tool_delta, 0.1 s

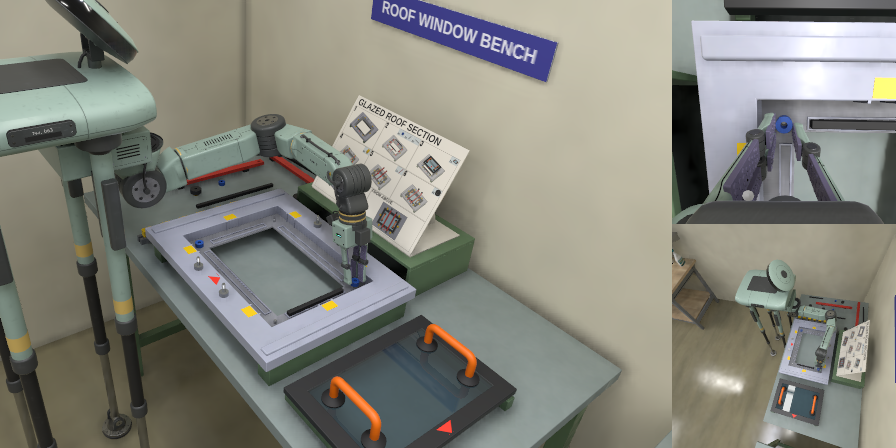R 115 860 1140, 11 99 -13, -78 0 -63, 20. Base. Camera 953, 5 53 85, 100 -8 0

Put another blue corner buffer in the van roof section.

R499500505500500500490 B500500500
